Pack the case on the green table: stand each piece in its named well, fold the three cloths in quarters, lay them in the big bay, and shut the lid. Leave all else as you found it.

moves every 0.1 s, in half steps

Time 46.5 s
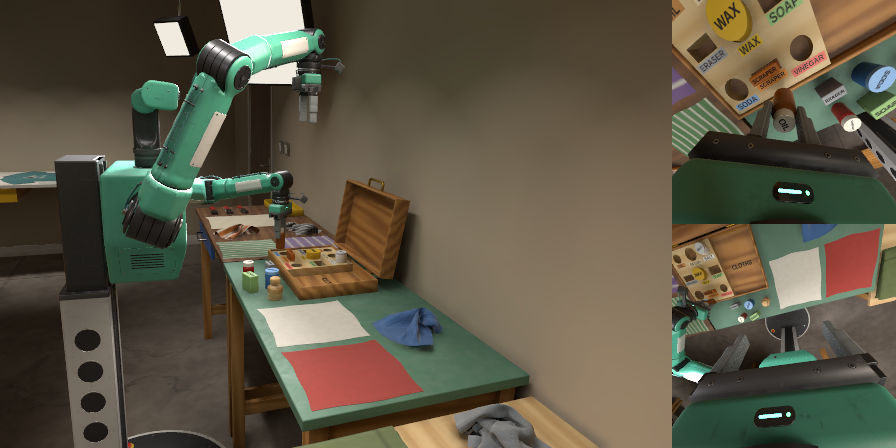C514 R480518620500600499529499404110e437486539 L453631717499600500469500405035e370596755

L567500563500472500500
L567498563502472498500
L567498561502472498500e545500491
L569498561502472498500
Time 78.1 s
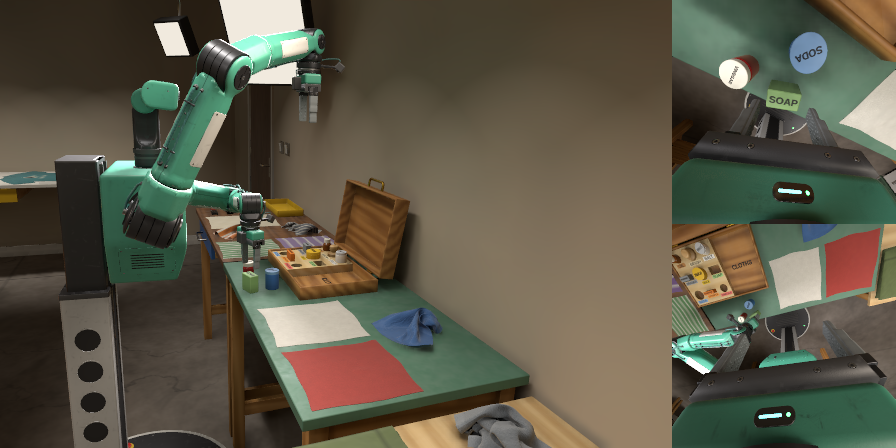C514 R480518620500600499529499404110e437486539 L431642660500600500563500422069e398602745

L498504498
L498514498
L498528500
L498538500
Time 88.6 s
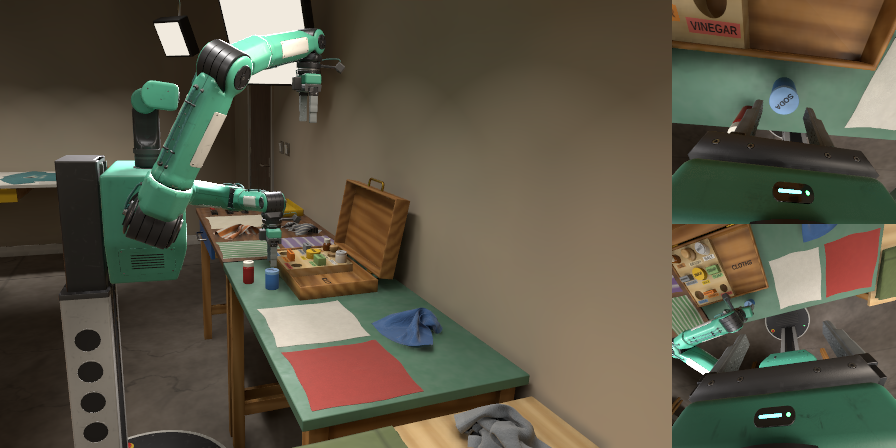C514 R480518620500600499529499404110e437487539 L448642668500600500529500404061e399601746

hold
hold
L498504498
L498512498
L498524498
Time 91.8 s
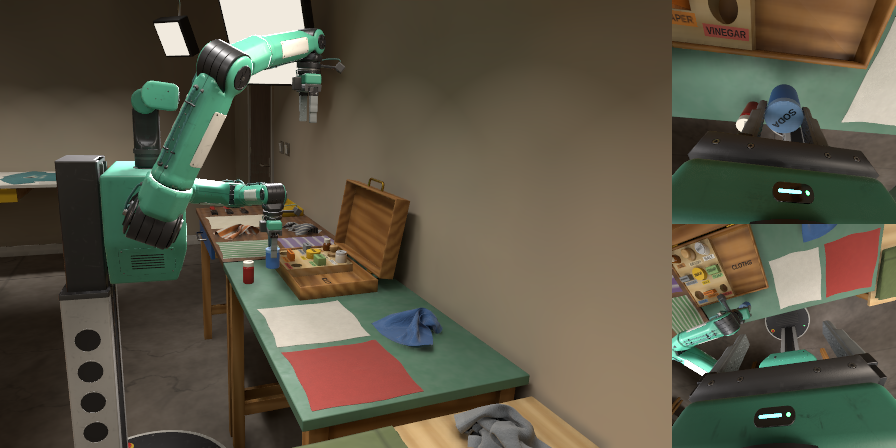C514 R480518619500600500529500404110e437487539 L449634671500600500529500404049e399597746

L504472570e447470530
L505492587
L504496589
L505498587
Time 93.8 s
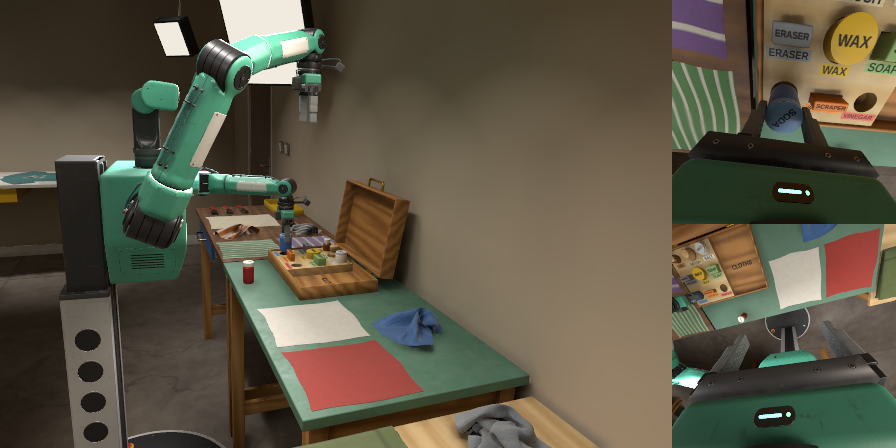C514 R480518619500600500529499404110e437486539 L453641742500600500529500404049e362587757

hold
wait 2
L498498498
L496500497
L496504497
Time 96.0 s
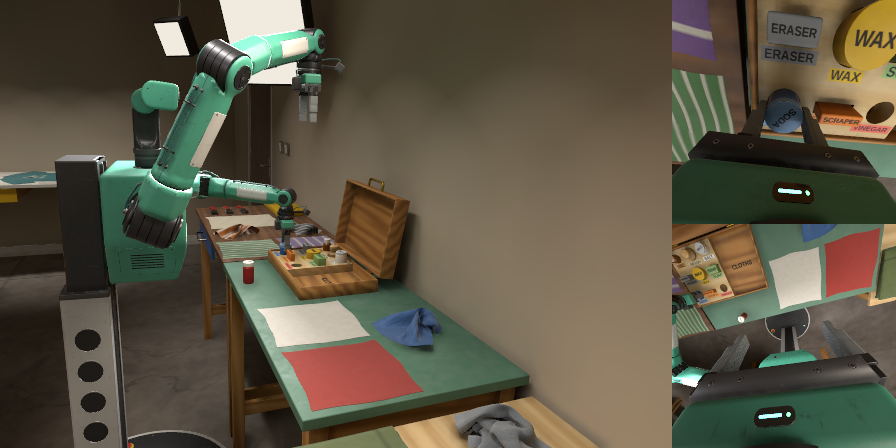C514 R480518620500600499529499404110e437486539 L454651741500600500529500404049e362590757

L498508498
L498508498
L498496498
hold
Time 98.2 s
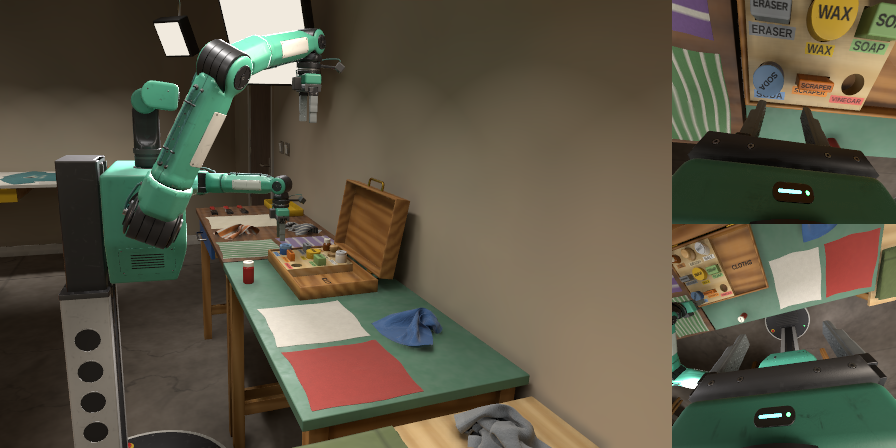C514 R480518619500600499529499404110e437487539 L448637730500600500529500404052e360587757

L460498416
L460498414
L461498412
L462498415
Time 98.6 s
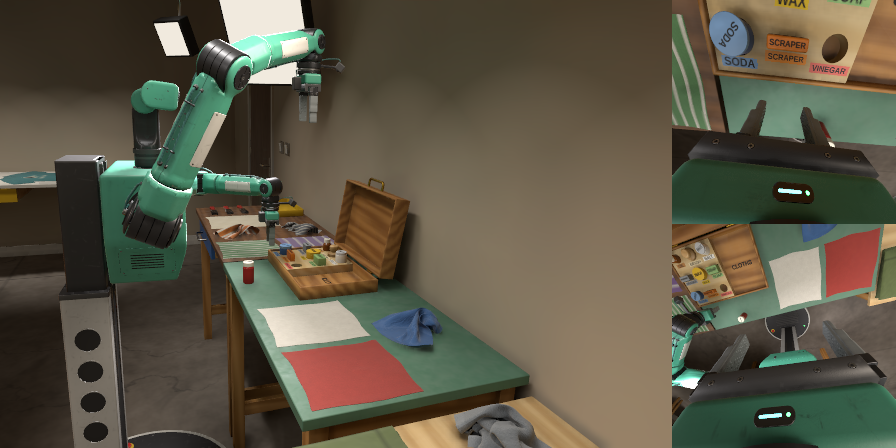C514 R480518620500600499529499404110e437487539 L441637715500600500529500404052e359588757

L462498415e518502500
L462498415
L460498414
L460498416
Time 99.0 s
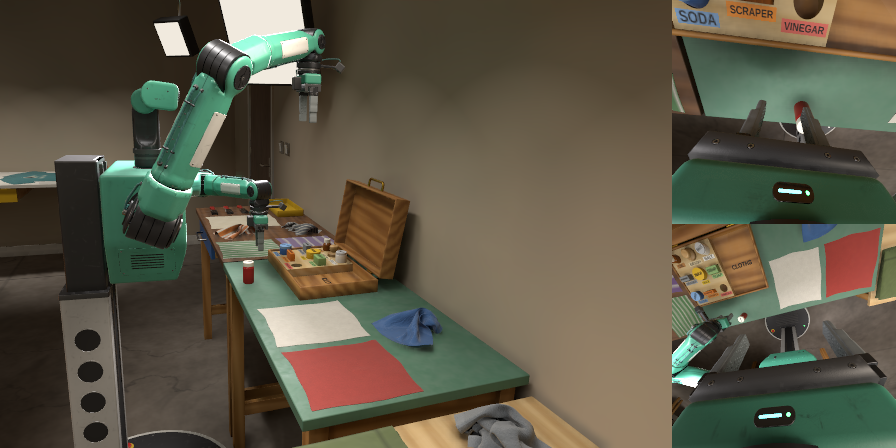C514 R480518619500600499529499404110e437487539 L432637694500600500529500404052e364589757

L461500419
L466506428
L479516453
L490522480
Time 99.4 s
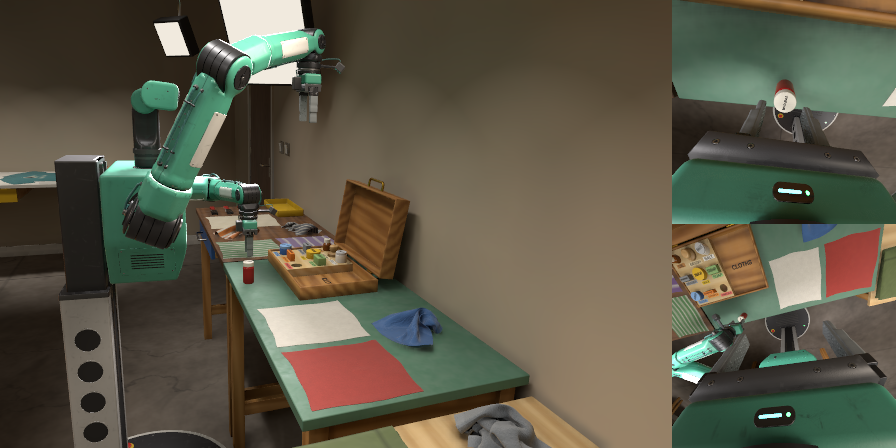C514 R480518619500600500529500404110e437487539 L426639680500600500529500404052e373593755

L497516495
hold
hold
hold
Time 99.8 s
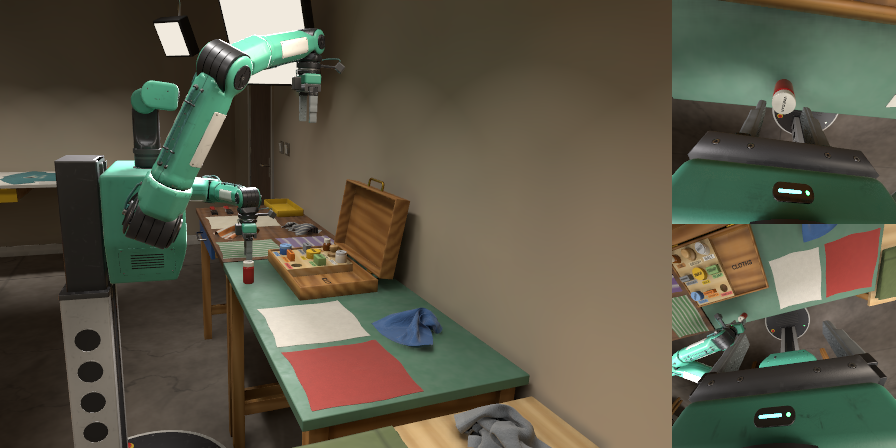C514 R480518620500600499529499404110e437487539 L425641680500600500529500404052e372594755

L500504498
L500514498
L498526498
L496536497
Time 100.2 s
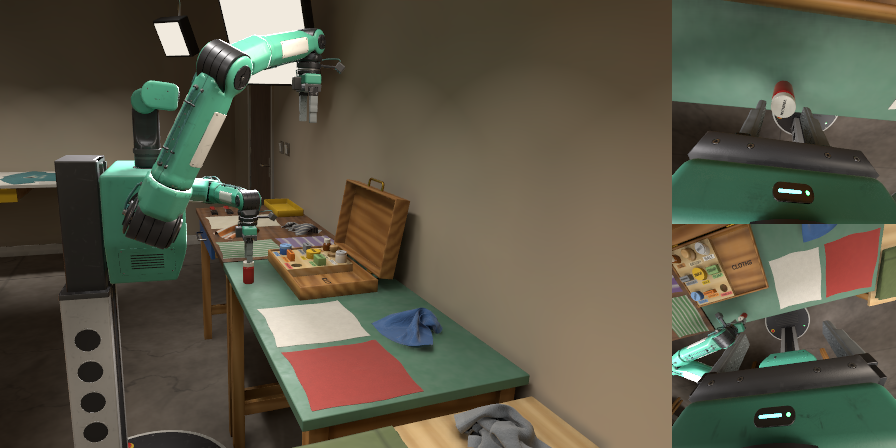C514 R480518619500600500529499404110e437487539 L426644680500600500529500404052e372596755

L498540500
L498540500
L498530500
L498518498
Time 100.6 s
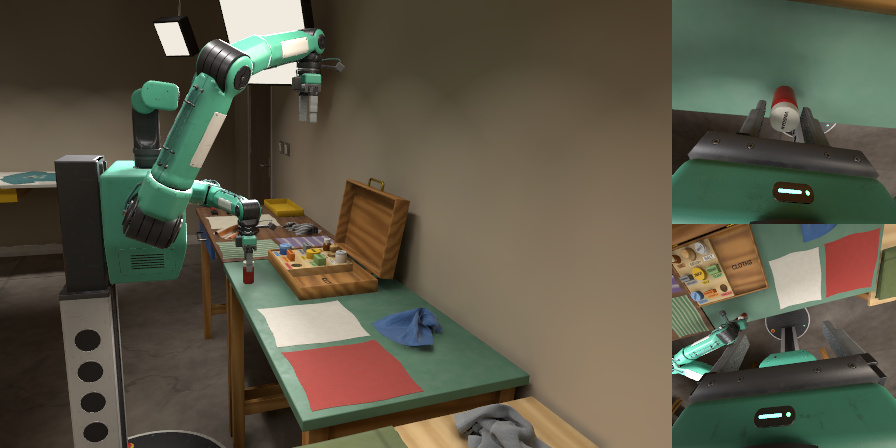C514 R480518620500600500529499404110e437487539 L425652680500600500529500404052e370599755

hold
hold
L500498498
hold
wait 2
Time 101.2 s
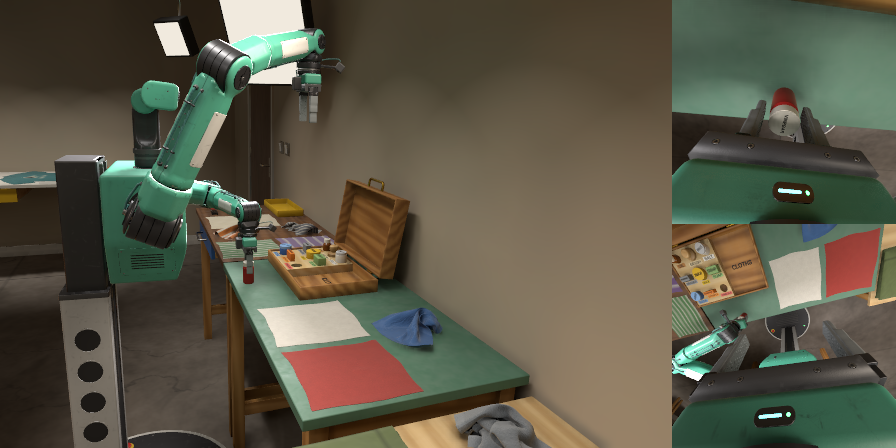C514 R480518620500600500529499404110e437487539 L426654680500600500529500404052e370599755

L498498498500500500495
hold
L498498498500500500495
hold
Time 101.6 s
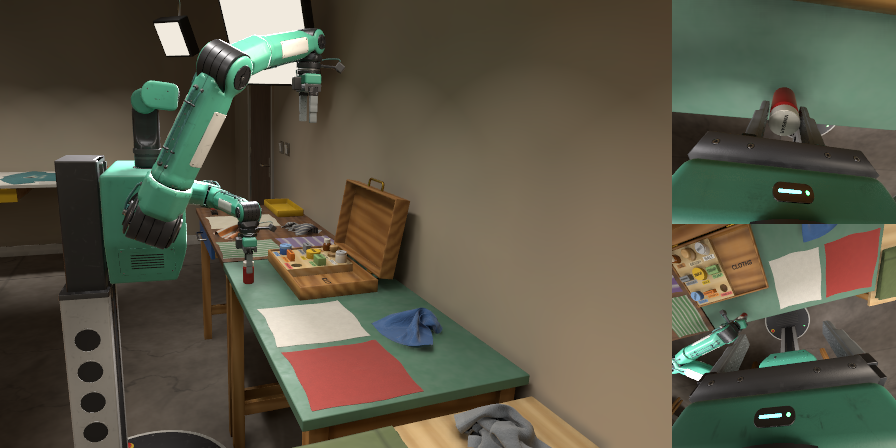C514 R480518620500600499529499404110e437487539 L426654680500600500529500404043e370599755

L498498498500500500495
hold
L498498498502500500495
hold
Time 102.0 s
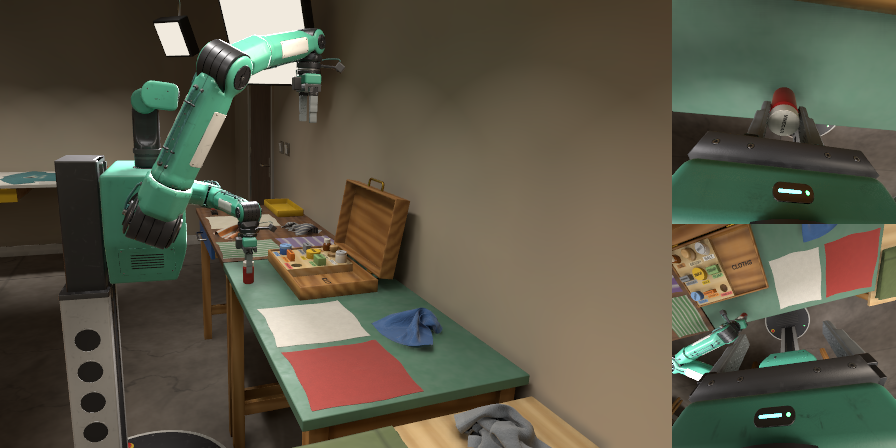C514 R480518620500600499529499404110e437487539 L426654680500600500529500404039e371599754

L498498498500500500500
hold
hold
L500486498
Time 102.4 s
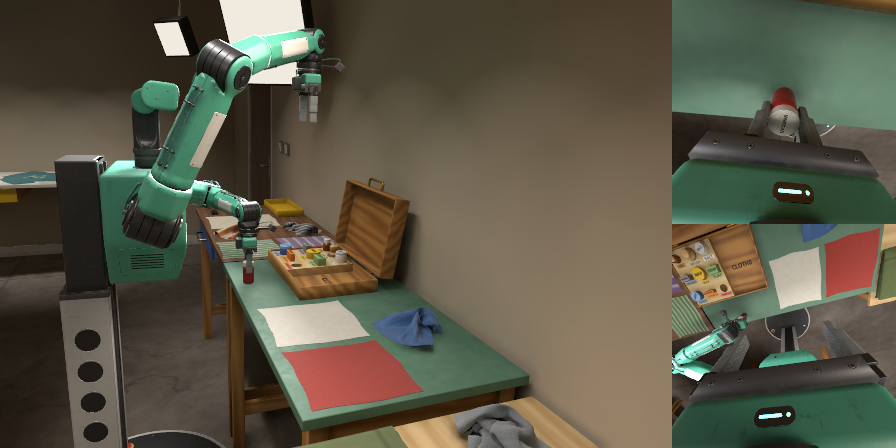C514 R480518620500600499529499404110e437487539 L426654680500600500529500404039e370599755

L502470498
L512448502
L523434509e515468505
L539436518e520468504
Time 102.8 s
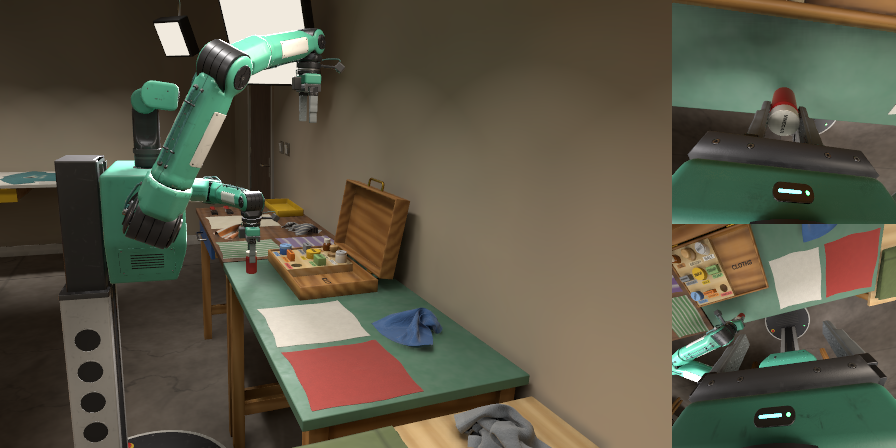C514 R480518620500600499529499404110e437487539 L428645681500600500529500404039e372595755

L556446528e522480500
L566462536
L571476541
L571488541
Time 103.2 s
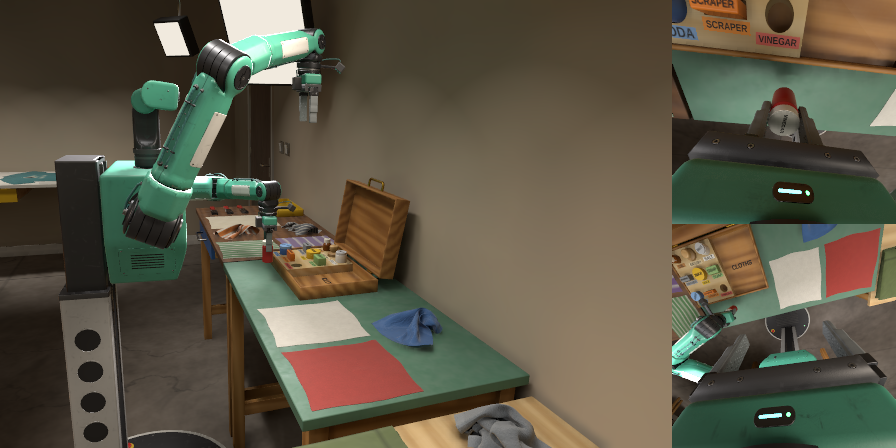C514 R480518620500600499529499404110e437487539 L444636691499600500529500404039e377592755

L571496541
L573498541
L573500541
L570506539
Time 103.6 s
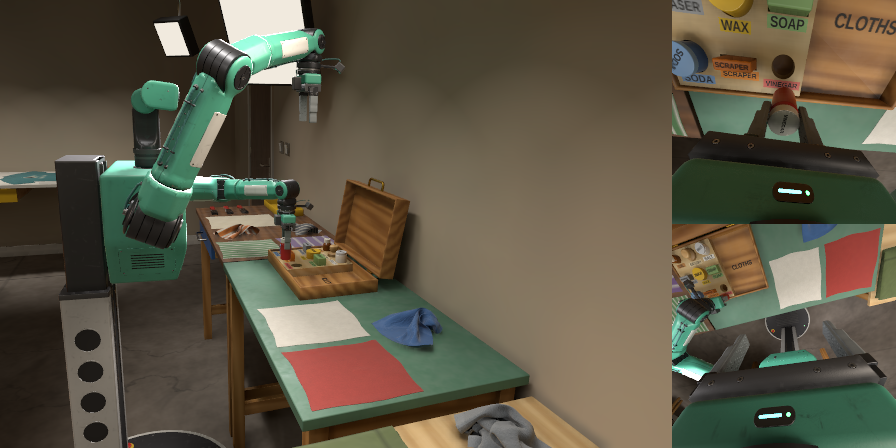C514 R480518620500600499529499404110e437486539 L460636700499600500529500404039e384593753

L563514533
L541520521
L519520508
L504512499
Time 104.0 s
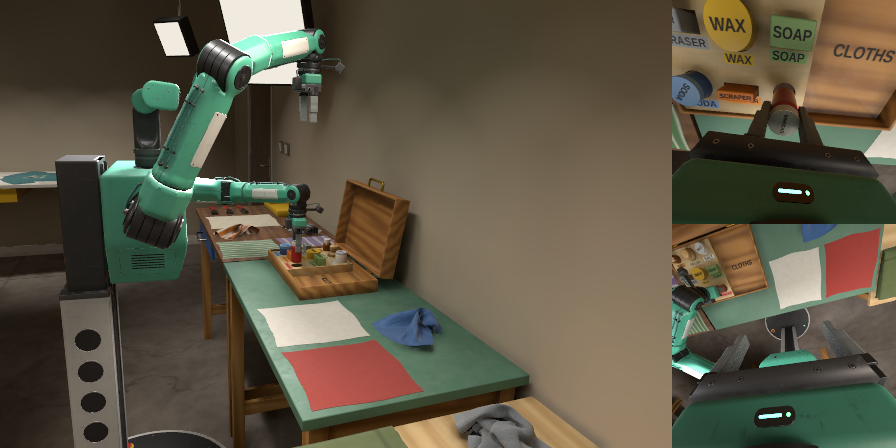C514 R480518620500600499529499404110e437486539 L468641704500600500529500404039e388595751

hold
L498498498
hold
hold
L498500498
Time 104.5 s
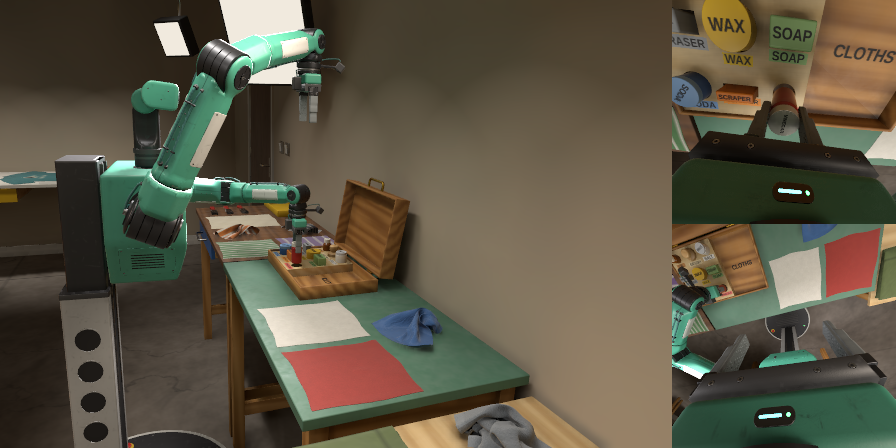C514 R480518619500600500529499404110e437486539 L468641704500600500529500404039e388595751

L499502496
L499506496
L498508498
L498510498
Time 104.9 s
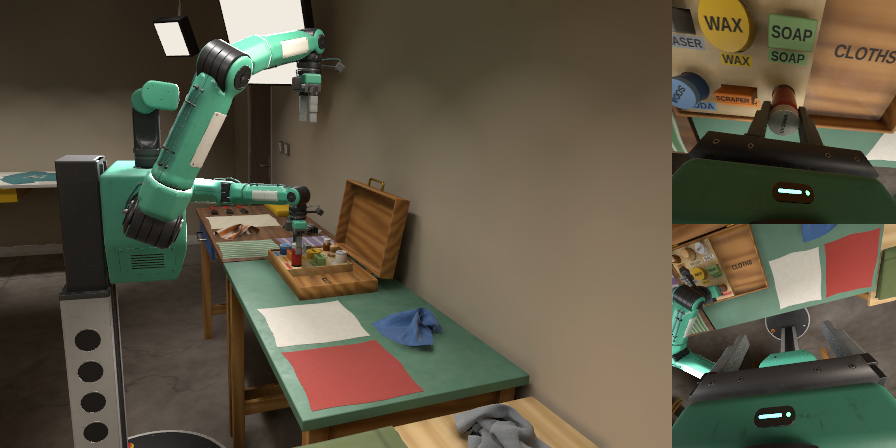C514 R480518619500600500529499404110e437486539 L468643704500600500529500404039e388596751

L498508498e502496500
L498508498
L498508498
L498510498
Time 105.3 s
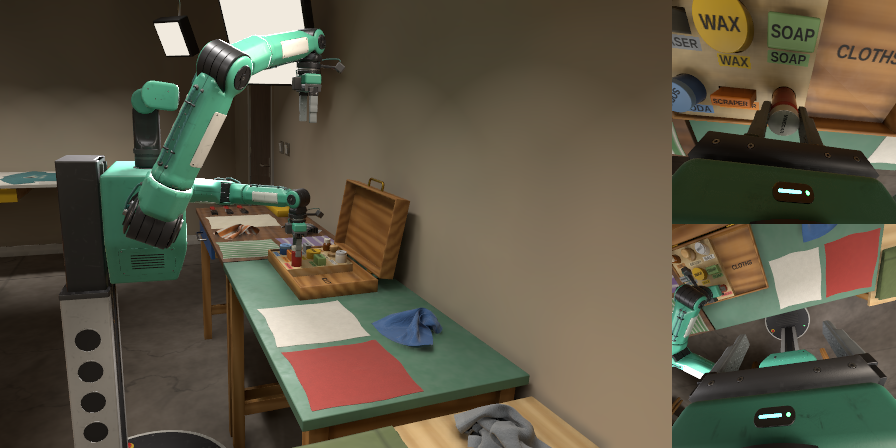C514 R480518620500600499529499404110e437487539 L468645704500600500529500404039e388596751

L498508498
L498508498
L498508498
L498508498
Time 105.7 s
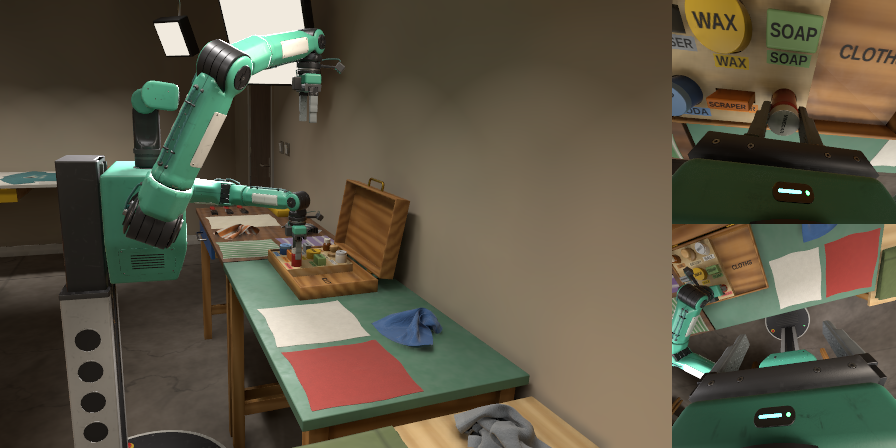C514 R480518620500600499529499404110e437487539 L468647704500600500529500404039e388597751

L498508498
L498508498
L498508498
L498508498
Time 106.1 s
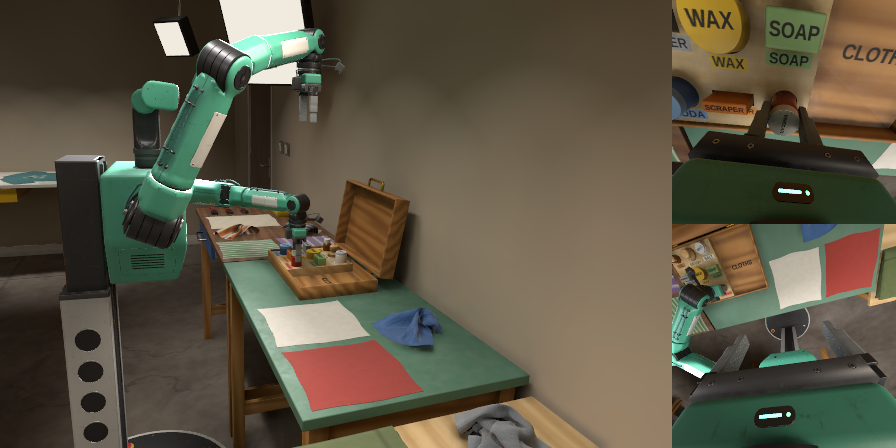C514 R480518620500600499529499404110e437487539 L468650704500600500529500404039e388598751

L498508498
L498510498
L498508498
L498496498
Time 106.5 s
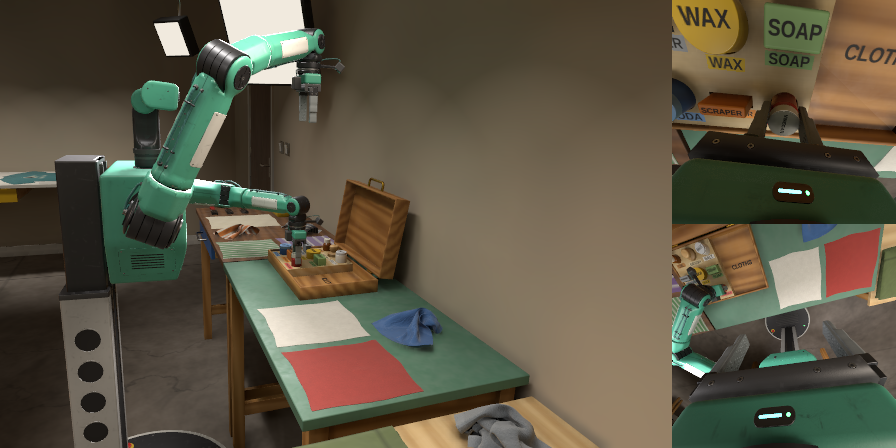C514 R480518619500600500529499404110e437486539 L468652704500600500529500404039e387598751

hold
hold
L498498498
hold
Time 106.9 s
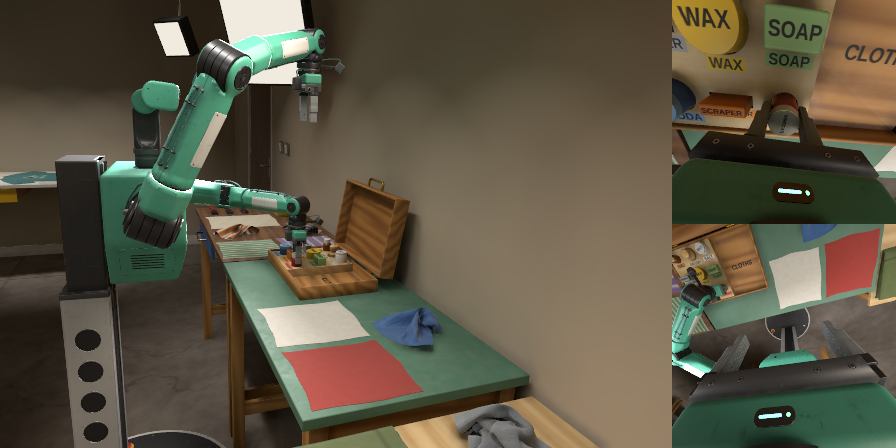C514 R480518620500600499529499404110e437487539 L468652704500600500529500404039e387599751

hold
L498498498500500500510
L498498498500500500509
hold
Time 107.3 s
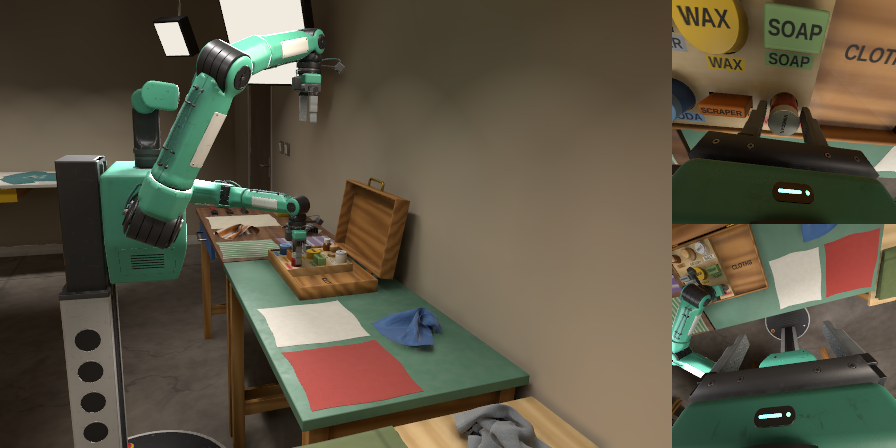C514 R480518620500600500529499404110e437487539 L468652704500600500529500404049e387599751

hold
hold
hold
L498486498
L498472498
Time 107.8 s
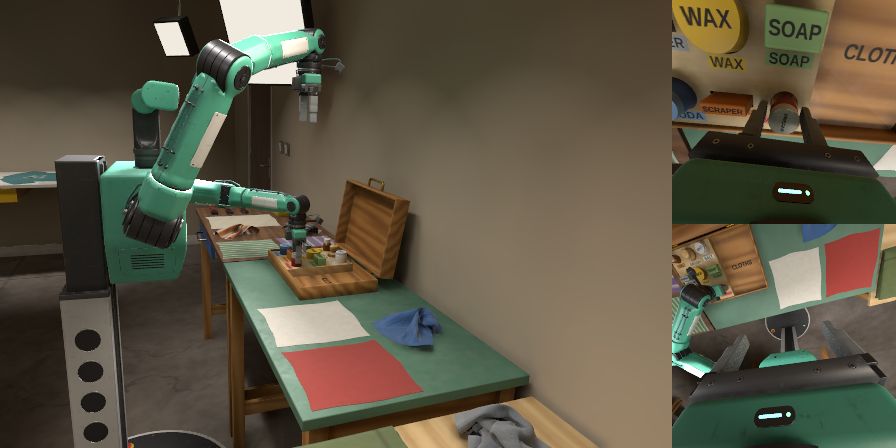C514 R480518620500600499529499404110e437487539 L468650704500600500529500404048e387598751

L500450498
L500434498
L499426496
L499428496
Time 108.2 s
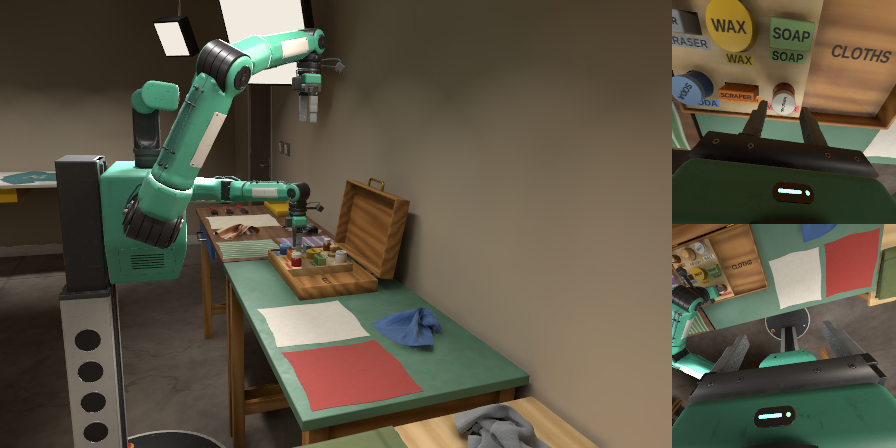C514 R480518620500600499529499404110e437487539 L468639704500600500529500404048e388594751

L498444498
L500462498
L498482498
hold
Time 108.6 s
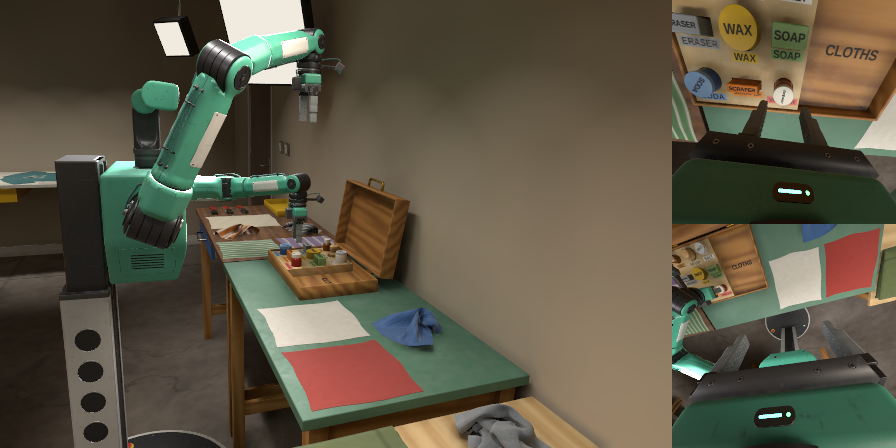C514 R480518619500600499529499404110e437487539 L468630704500600500529500404048e390592751

hold
hold
B500497500
B500489500
B500476500
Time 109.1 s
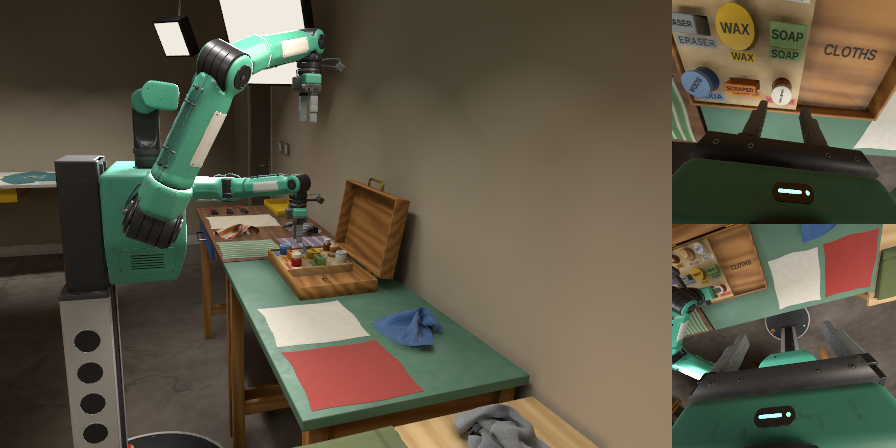C514 R481518618500600499529499404110e438487537 L468631702500600500529500404048e390592750

B500464500
B499453500
B499445500
B499438501
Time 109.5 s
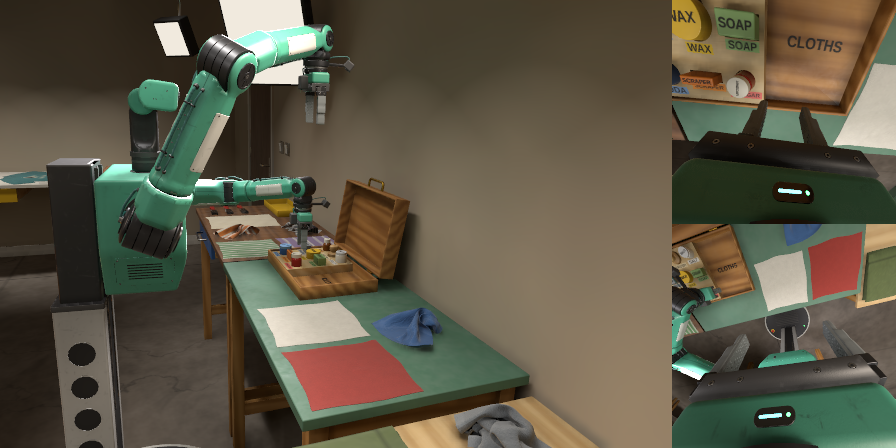C514 R487518596500600500529500404110e443487518 L474630681500600500529500404048e396592731

L498498500 B500436501
B499435500
B499438500
B499443500
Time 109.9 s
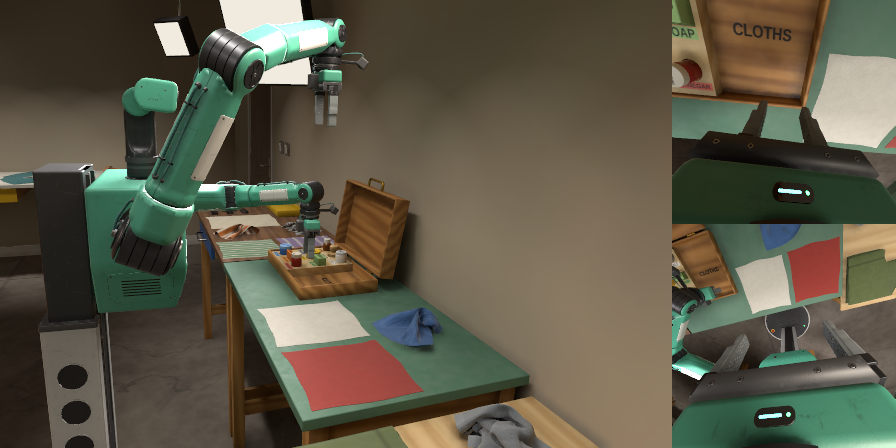C514 R495518570500600500530500404110e451487493 L482630655500600500529500404048e403592705

B500450500
B500458500
B500469500
B500481500
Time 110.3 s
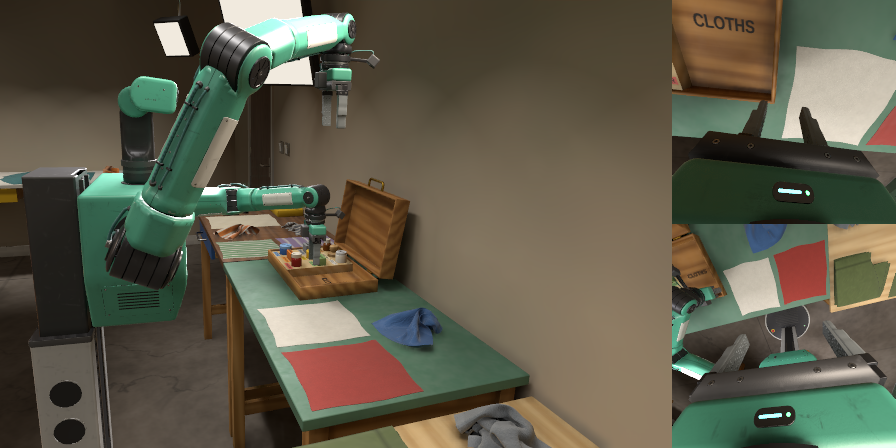C514 R499518555500600500530500404110e456487476 L487630640500600500529500404048e408592687

hold
hold
hold
hold
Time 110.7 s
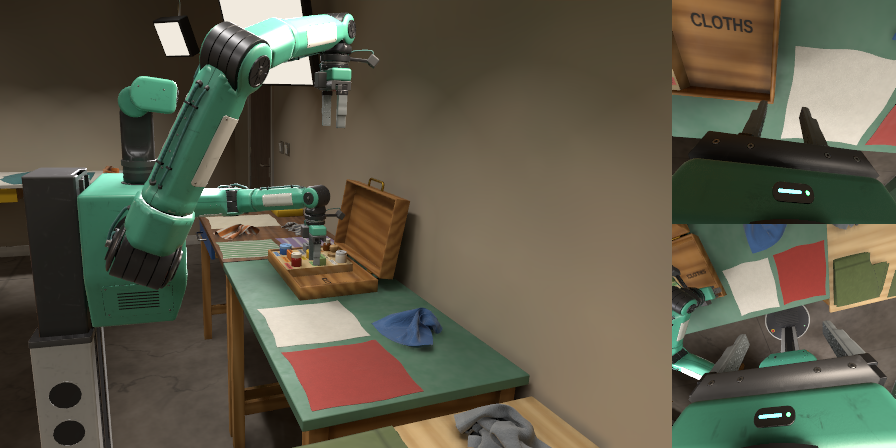C514 R499518555500600499530499404110e456487474 L487631639500600500529500404048e408592686

hold
hold
hold
hold
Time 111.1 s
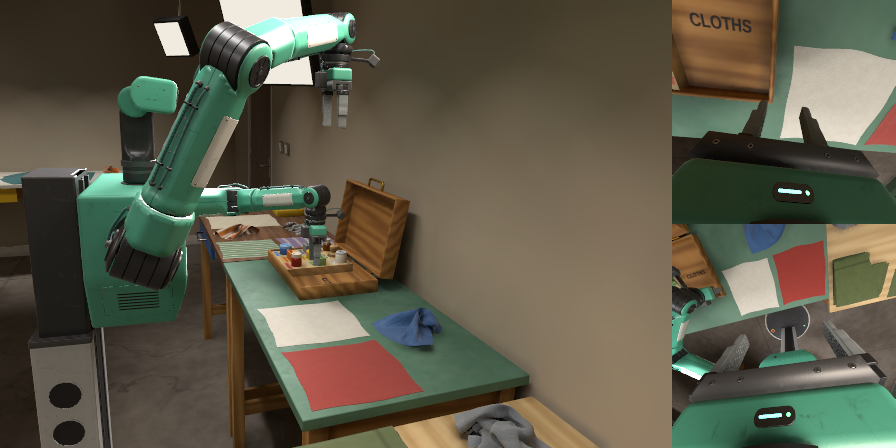C514 R500518554500600500529500404110e456487474 L487630638500600500529500404048e409592686

hold
hold
R500512498500504500460e518508500 L501500496500504500495
R504528501500510500460e529516496 L503502495500510500500
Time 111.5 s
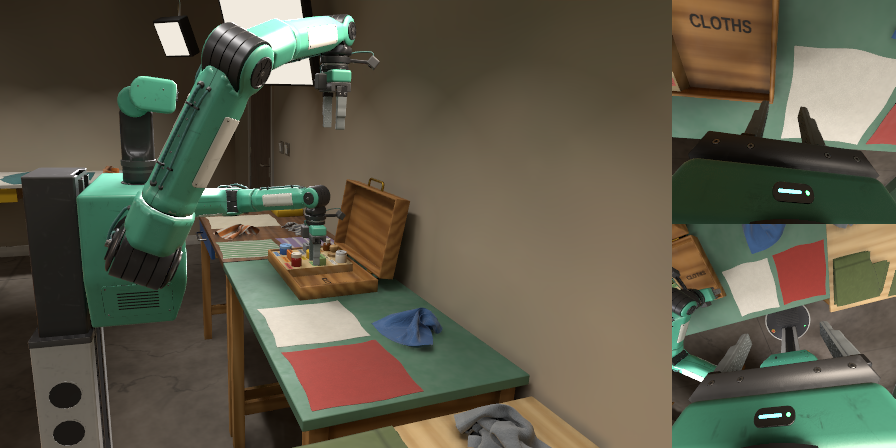C514 R499520555500600499527499404092e457487473 L487631639500600500527500404043e409592686

R511552508500518500460e536520495 L507506495500518500495
R514572513500526500460e540524496 L509508496500524500500
R513584517500528500470 L509508498500528500495
R513588517502530500500e538524504 L509510496500530500500
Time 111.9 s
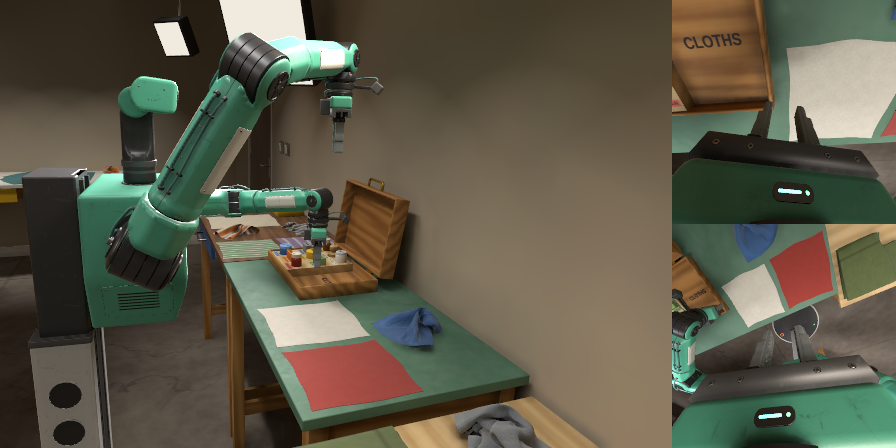C514 R503536558500600499509499400032e464491473 L489633638500600500509500400034e410593685

R515588517502532500500e542526506 L509510496500532498500
R515588517500532500500 L511510494500532498500
R515588517500530500500 L511510494500530500500
R514590519500530498500 L511512496500530500500
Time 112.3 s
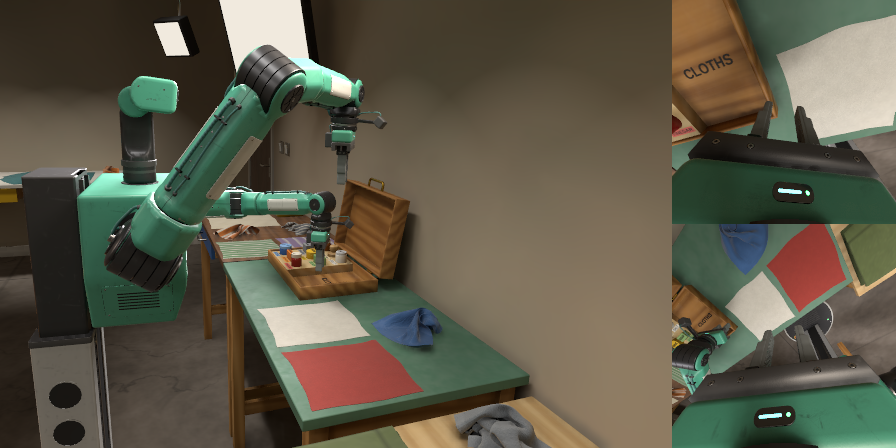C514 R506555563500600499486499401032e471495475 L492636638500600500485500401034e412593684

R515588517500530498500e516514530 L509510496500530500500
R515588517502532500500e529524528 L509510496500532500500
R515588517502532500500e542536523 L509510494500532500500
R517590518500530500500 L511510494500530498500
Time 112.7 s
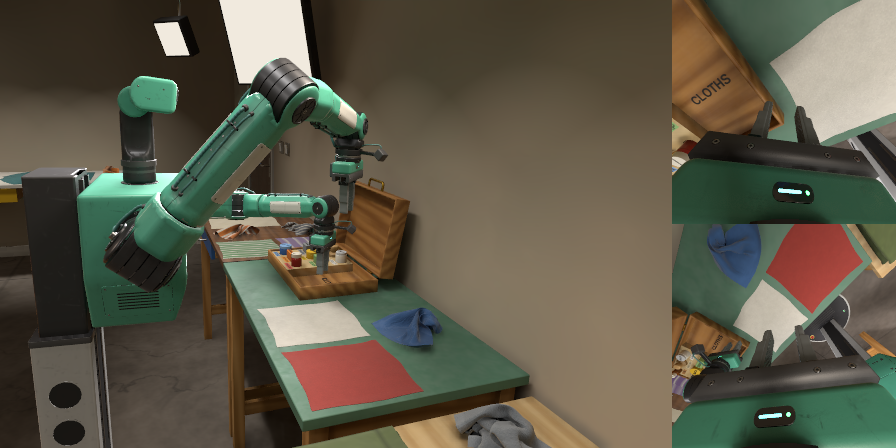C514 R510575567500600500463499407032e477500480 L494638637500600500463500407034e414594683

R515590517500530500500 L513510495500530498500
R515588517500532498500e539542528 L511512496500530500500
R515586517500532498500 L509512496502530500500
R515588517502530500500e541550531 L509510496502530500500
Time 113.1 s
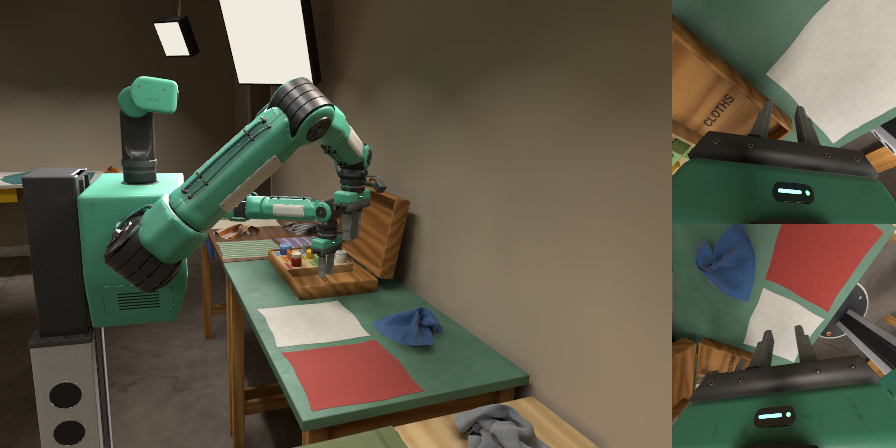C514 R514595572500600499442499418032e484508486 L497641637500600500443500418034e416595682

R515590517502530500500e541554531 L509510496500532500500
R517588518500530498500e543562527 L509510496500530500500
R517590518500532498500e543566529 L509510494500530498500
R515588517500532500500e534560533 L509510496500530498500
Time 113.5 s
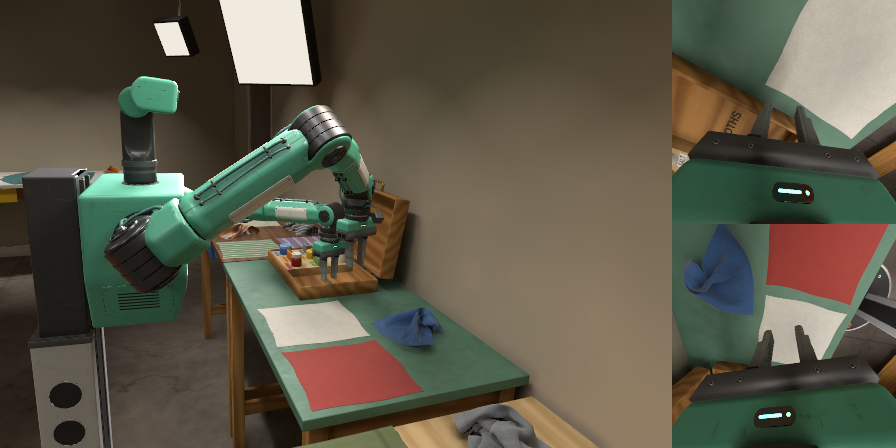C514 R517614576500600500425500434032e493520492 L500644636500600500426500433034e418596681

R515588517500530500500e535566530 L507510495500532500500
R515588517502530498500e535572530 L507510495500532500500
R515588517502532498500e534578525 L507510495500530500500
R515588517500532498500e529580528 L507510495500530500500
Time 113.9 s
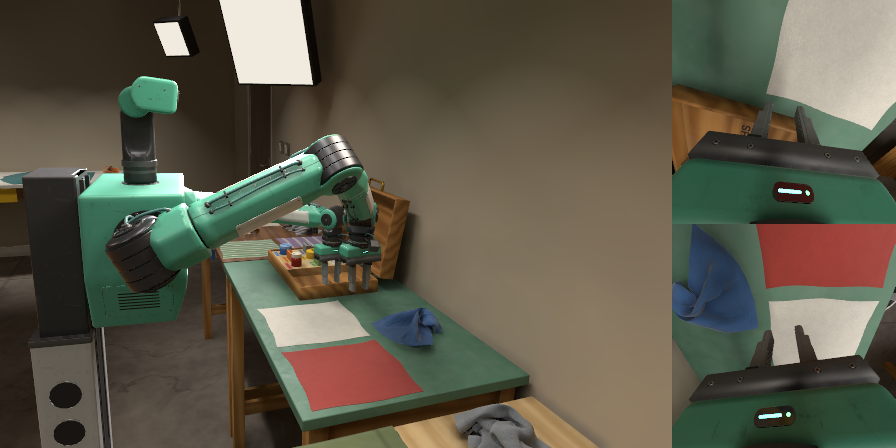C514 R520631580500600500413500450032e499534498 L501646636500600500413500450034e419597680

R513592515500528500500e530588524 L507514497500530500500
R512590513500524500500e521580525 L509520498500526500500
R507584507500516498500 L509538496500516500500
R502578502e513564515 L507556495
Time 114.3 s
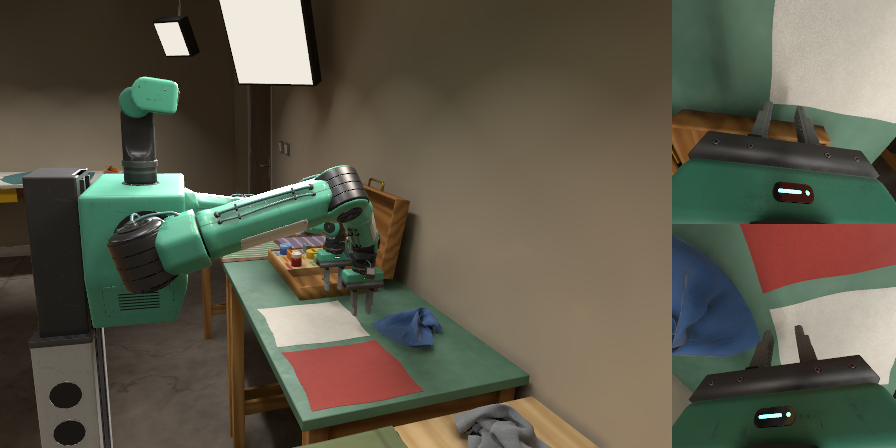C514 R523653583500600499406500467032e503549504 L504654636500600500406500467034e421599679

R500562498e516566499 L505556497
R499550496e512554500 L501546496
R499532496e505534503 L498528498
R498518498e501518506 L496516499
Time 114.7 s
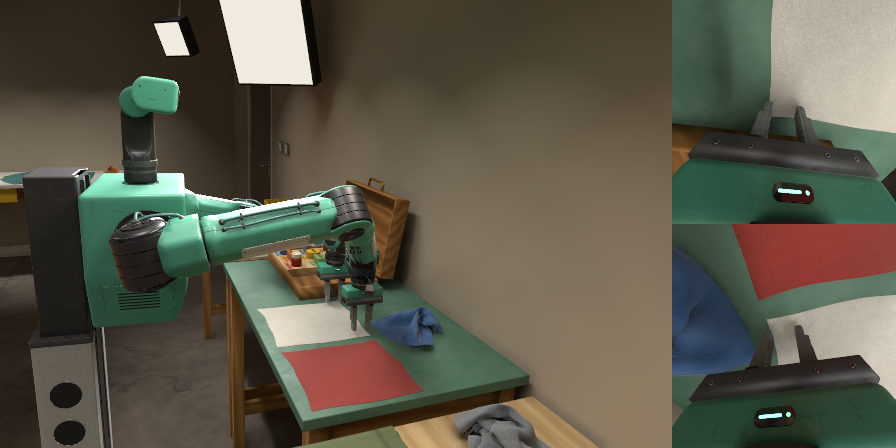C514 R523662583500600500406500467032e506559504 L504662635500600500406499467034e421603678

R498506500 L498506500
hold
hold
hold
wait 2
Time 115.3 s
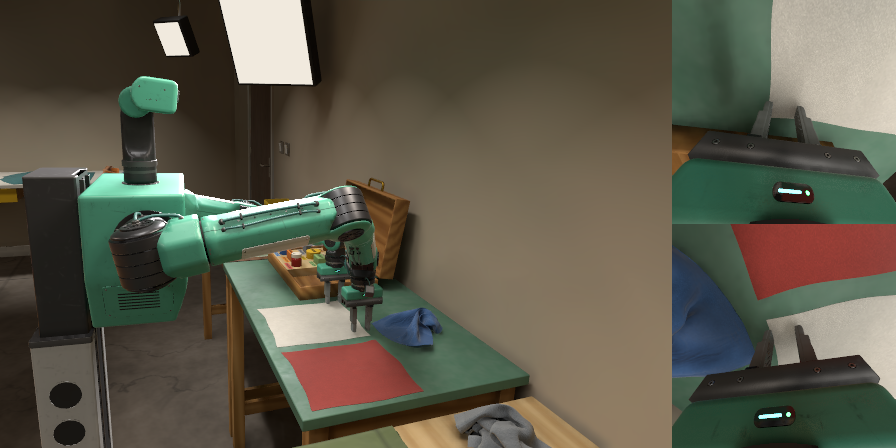C514 R523663583500600500406500467032e506560504 L504663636500600500406500467034e421603678

R497496495
hold
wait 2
R496500497 L498500498
R490506498 L497506495
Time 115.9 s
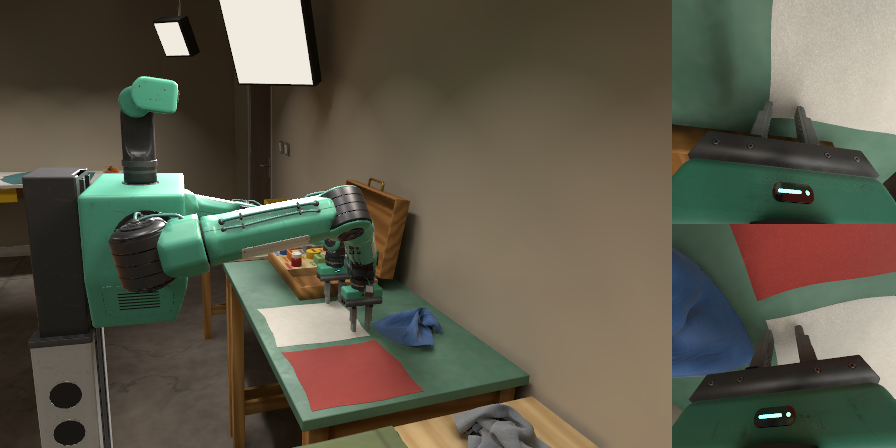C514 R523663583500600500406500467032e506560504 L504663636500600500406500467034e421603678

R488512500 L495510495
R492510498 L496508497
R498506500 L496508497500500500497
R500504498 L496506497500500500508
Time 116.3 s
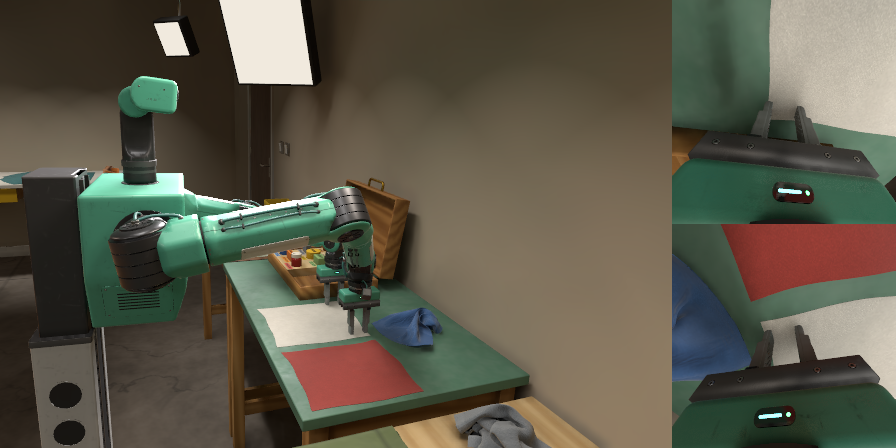C514 R521665583500600500406500467032e506561505 L504665635500600500406500467034e421604677

R498506498
R498506498
hold
hold
R498504498500500502493 L498504498500500500494
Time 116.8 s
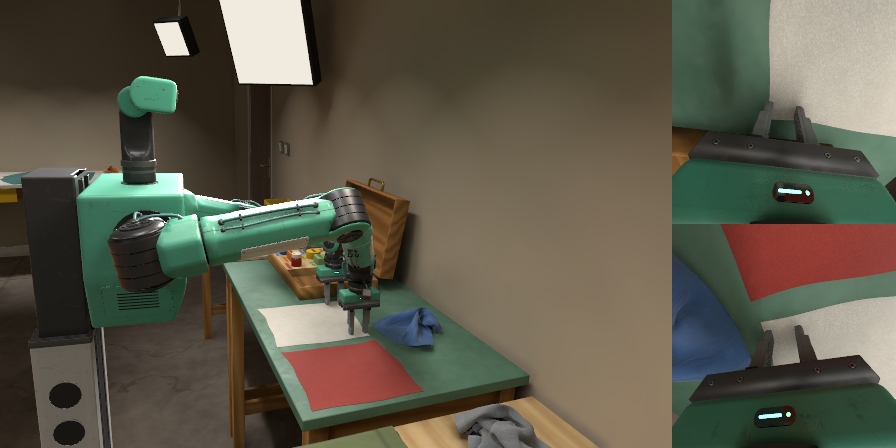C514 R521666583500600500406500467032e506561505 L504665635501600500406501467031e421604677

hold
hold
hold
R498504498500500500495 L498506500500500502494
hold
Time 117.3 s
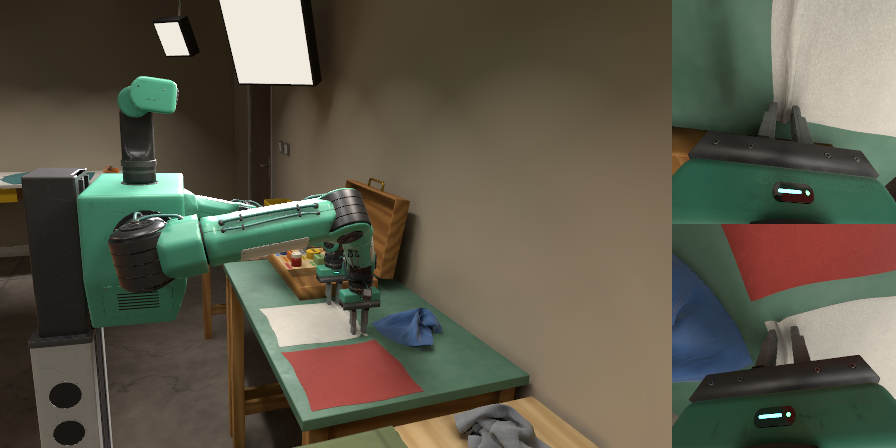C514 R522666583500600500406500467021e506561505 L504665635500600500406500467020e421604677

L498504498
hold
R498506498500498500494 L498504500500500500494
hold
